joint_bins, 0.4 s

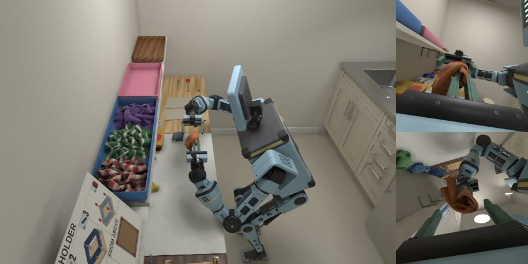R joints 104 52 -56 115 134 -44 138, 468 -64 312, 0 99 -17, -100 1 2, 98. L joints 65 17 -21 118 107 -52 -40, 452 5 296, -1 -97 26, -100 1 1, 12. Torso joints 316. Base. Camera 518 1239 1348, -5 -78 -62, -100 5 2

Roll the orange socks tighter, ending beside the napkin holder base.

132 119 120 131 116 139 138 218 128 128 128 128 128 128 128 23 128 128 128 128
